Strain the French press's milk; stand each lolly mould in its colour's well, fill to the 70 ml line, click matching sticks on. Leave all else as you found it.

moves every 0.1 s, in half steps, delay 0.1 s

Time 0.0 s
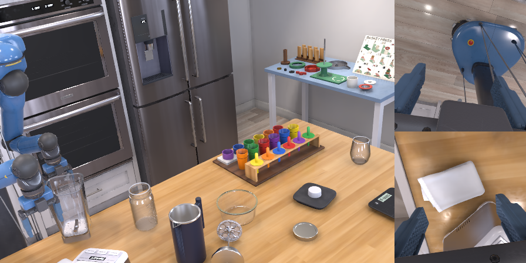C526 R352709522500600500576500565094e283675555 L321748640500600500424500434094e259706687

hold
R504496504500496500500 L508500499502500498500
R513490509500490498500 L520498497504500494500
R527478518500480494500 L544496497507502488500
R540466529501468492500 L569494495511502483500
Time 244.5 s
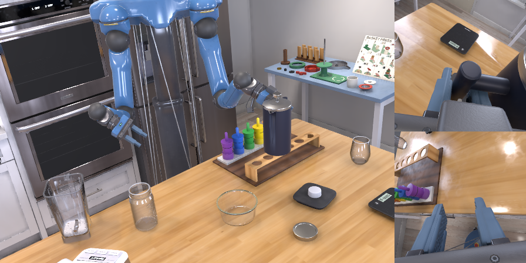C526 R414705649577562483445550434041e379706727 L569679628573547451449490415025e503696718

B527466472
B529463469
B530462467
B531461466
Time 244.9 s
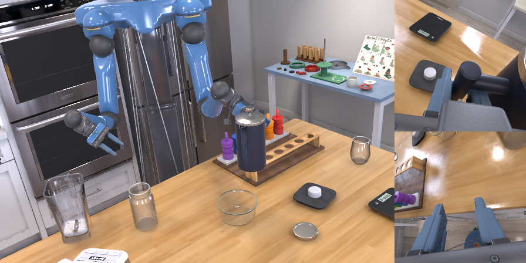C526 R390707637576561477440551438041e366706720 L542679604570547445442491419025e488696702

B531460466
B531460466
B530462467
B528465469
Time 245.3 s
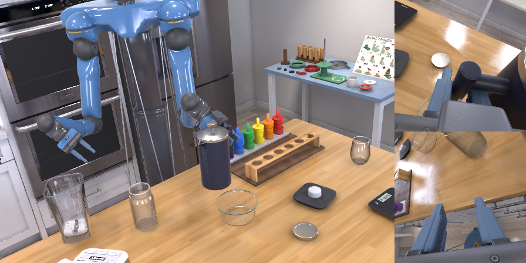C526 R361706627573561469434551445041e345706712 L509679578563547438434490425025e464696681

B525469473
B521474478
B516480483
B511486487
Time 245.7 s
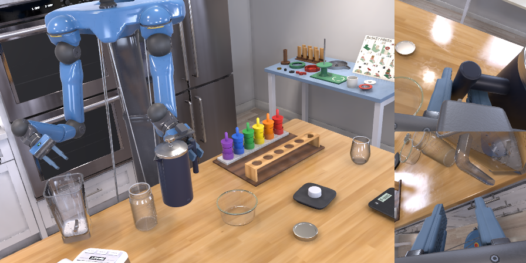C526 R335707621570561463430552451041e327706707 L478679559558546433428491431025e444696666

B506493493
hold
hold
L508500505
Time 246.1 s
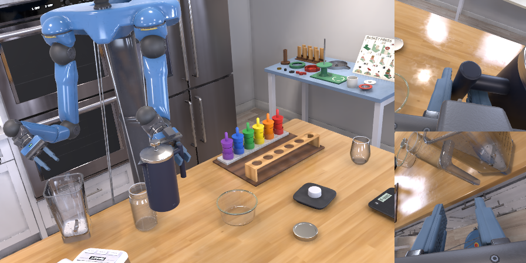C526 R328706620569561462429551453041e322706706 L469679555556546432426491433025e438696662

L506510498
L509522491496498504500
L513534485
L521548482
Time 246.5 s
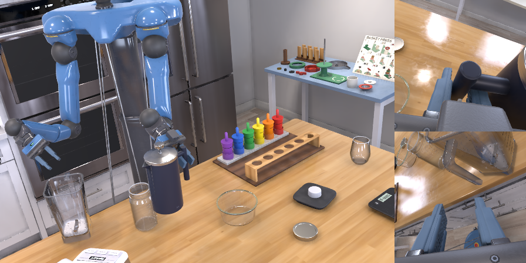C526 R329706620569561461428551452041e322706706 L472683554557546432427490432025e439697662

L530562478496500504500
L536572477
L538578475496500504500
L534580476
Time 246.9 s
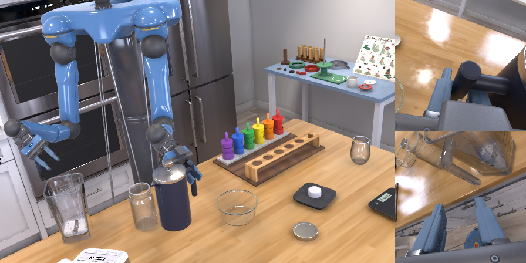C526 R329706620569561461428551452041e322706706 L478697548558546432427490432025e441697663

L530576480
L523568486494502504500
L519560489494504502500
L512550495
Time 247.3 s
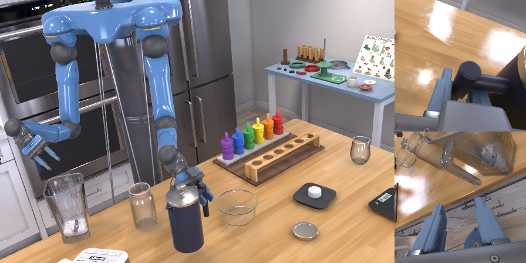C526 R329706620569561461428551452041e322706706 L486716542558545432427491432025e443696662

L508540499496502502500
L502528502498502502500
L498520504
L498512502498500502500
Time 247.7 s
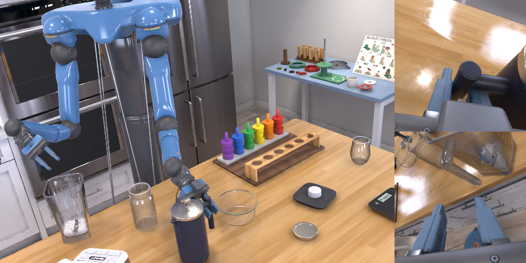C526 R329706620569561461428551452041e322706706 L489727541558545432426493433025e444696661

L498506504498500500500
L498504504500500500500
L498504504502500498500
L498504504
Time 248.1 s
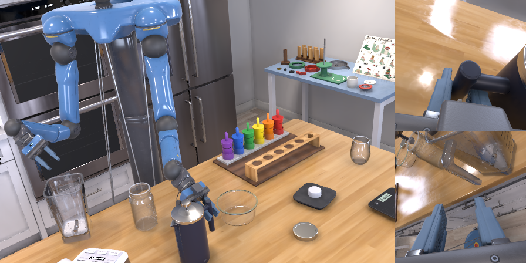C526 R329706620569561461428551452041e322706706 L489729541558544432426494433024e444695660

L498504502
hold
hold
L498496500496500504500
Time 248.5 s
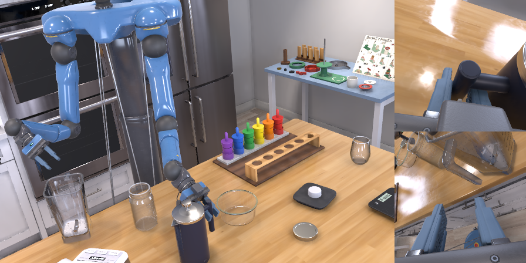C526 R329706620569561461428551452041e322706706 L489729542558544432426494433024e444695660

hold
hold
hold
hold
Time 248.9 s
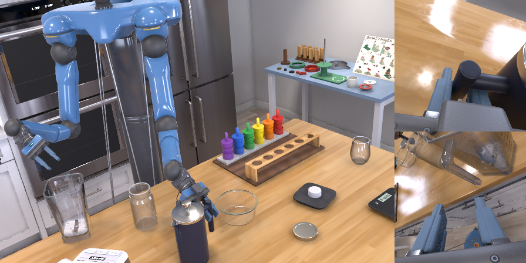C526 R329706620569561461428551452041e322706706 L488730541558544432426493433024e444695661

L498494504496500504500
hold
hold
L500494502
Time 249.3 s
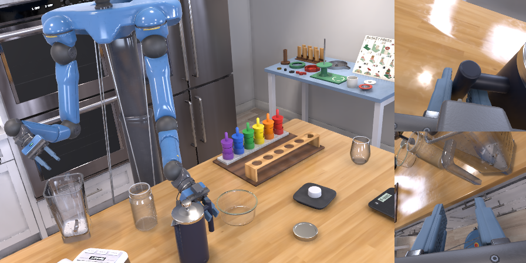C526 R329706620569561461428551452041e322706706 L488730541558544431426493433024e444696661

hold
L500498500500500500522
hold
hold
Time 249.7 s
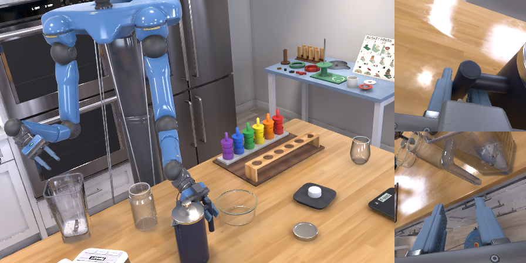C526 R329706620569561461428551452041e322706706 L488729541558544431426493433024e444695661

hold
L500498502
hold
L498500502502500498500
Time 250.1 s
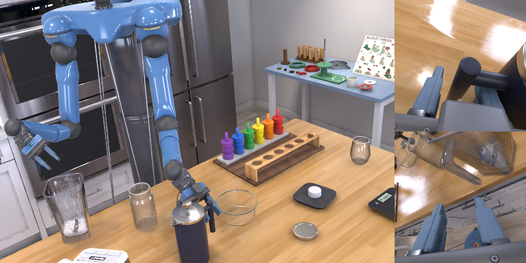C526 R329706620569561461428551452041e322706706 L489729541558544431426493433046e444695661

L494502506506500494500
L487498513509500493500
L480492523
L474480530502500498500
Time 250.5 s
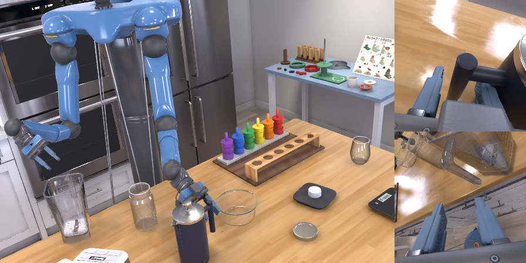C526 R329706620569561461428551452041e322706706 L487729543559545433426498433046e444696661

L467464536
L467450538
L472434532
L478418524500498498540
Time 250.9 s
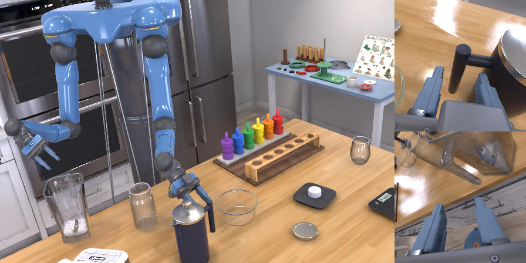C526 R329706620569561461428551452041e322706706 L480722550559545433426499433046e441700669

L483406519500498498540
L487406515500500500540
L489414511500500500540
L491428509500500500536
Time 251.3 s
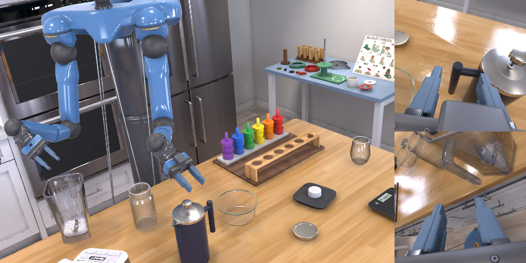C526 R329706620569561461428551452041e322706706 L476703555560545433426499433058e439701670

L493450508
L498472504
L500488500
hold
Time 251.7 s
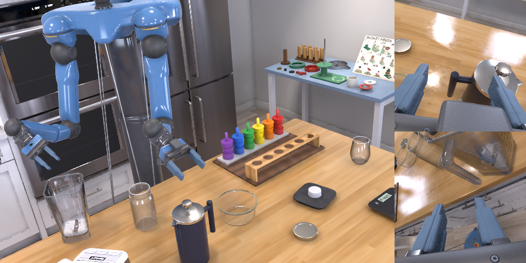C526 R329706620569561461428551452041e322706706 L475691557560545433426499433089e439699668

hold
hold
hold
hold
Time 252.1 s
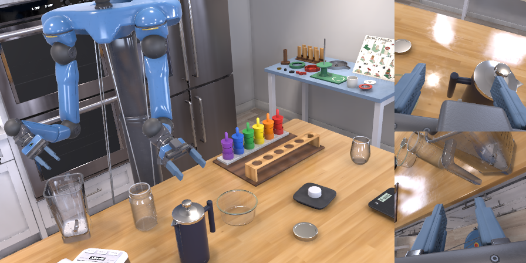C526 R329706620569561461428551452041e322706706 L475691556560545433426499433094e439699668

hold
hold
L500500498
hold
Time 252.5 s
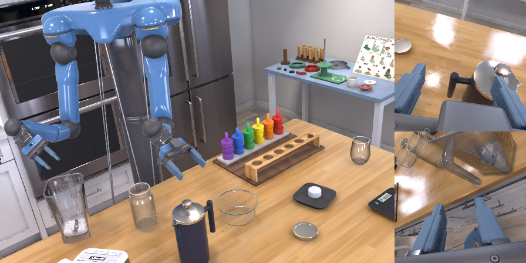C526 R329706620569561461428551452041e322706706 L475691556560545433426499433094e439699667

L500500500
hold
hold
R500500500500500500540
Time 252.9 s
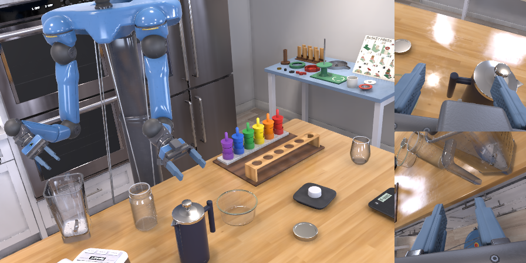C526 R329706620569561461428551452041e322706706 L475691556560545433426499433094e439699667

R500500500500500500540
R500498500500500500540
R500498500500500500540
R500500502500500500540
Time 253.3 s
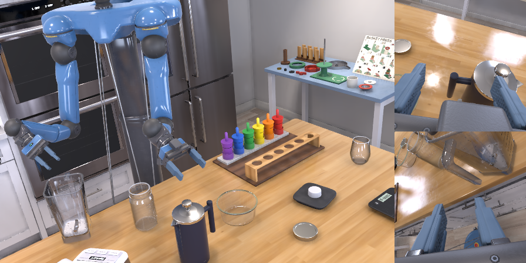C526 R329706620569561461428551452041e322706706 L475691556560545433426499433094e439699667

R500500502500500500540
R500500500500500500529
hold
hold
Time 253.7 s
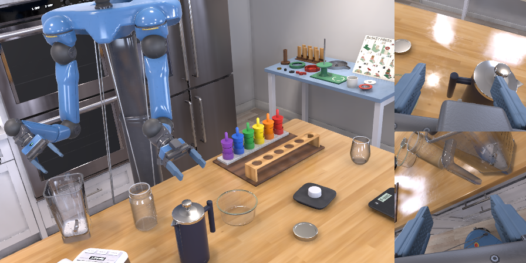C526 R329706620569561461428551452081e322706706 L475691556560545433426499433094e439699667

hold
hold
hold
hold
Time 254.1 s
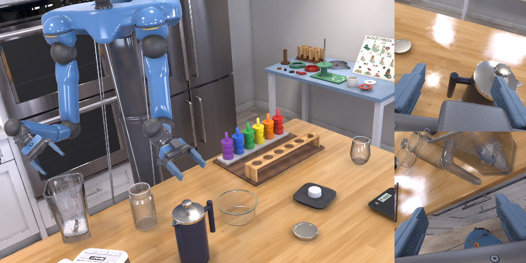C526 R329706620569561461428551452094e322706706 L475691556560545433426499433094e439699667

hold
hold
R500500498
hold
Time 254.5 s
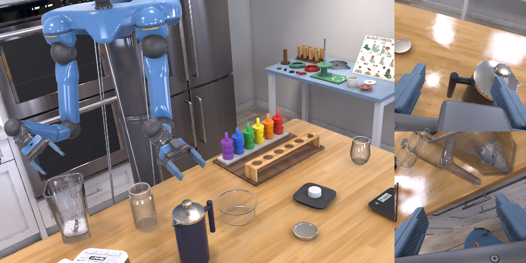C526 R329706620569561461428551452094e322706706 L475691556560545433426499433094e439699667

hold
hold
hold
hold
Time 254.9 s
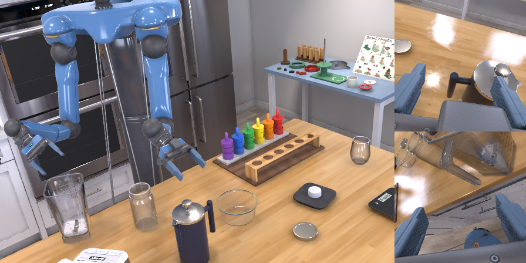C526 R329706620569561461428551452094e322706705 L475691556560545433426499433094e439699667

hold
hold
hold
hold
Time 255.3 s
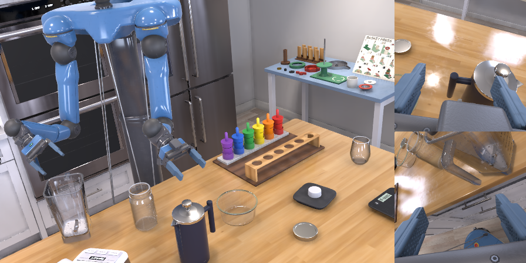C526 R329706620569561461428551452094e322706705 L475691556560545433426499433094e439699667

hold
hold
hold
hold
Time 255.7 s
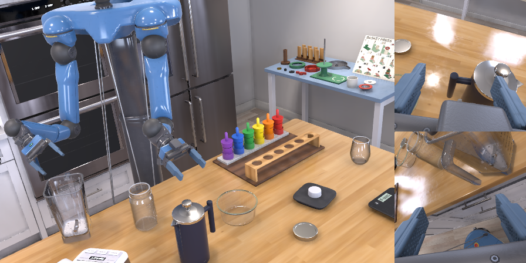C526 R329706620569561461428551452094e322706706 L475691556560545433426499433094e439699667

hold
hold
hold
hold
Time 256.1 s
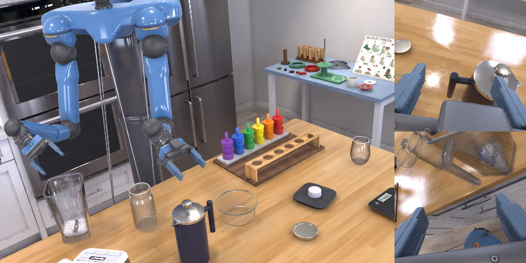C526 R329706620569561461428551452094e322706706 L475691556560545433426499433094e439699667

done
